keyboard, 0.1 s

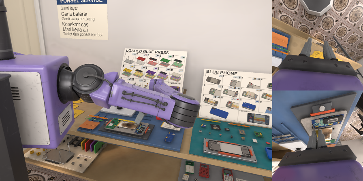R 17 469 914, -40 90 14, -32 0 -95, 9. L -451 386 852, 0 100 0, -100 0 2, 40. Camera 527, 0 32 95, 100 -1 0

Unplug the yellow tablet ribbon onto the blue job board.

R> d1 r1 x9
